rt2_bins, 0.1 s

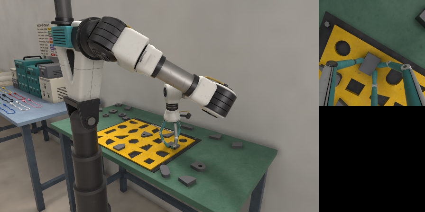R 409 -117 20, 3 0 -100, -99 -10 -3, 35, tips 0 -33 199, 11 16 196, -11 16 196. Base. Camera -358 -816 572, 66 68 -31, 72 -69 0

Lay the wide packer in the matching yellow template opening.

0 128 128 128 128 128 128 226 128 125 129 128 132 129 127 132 129 128 128 128
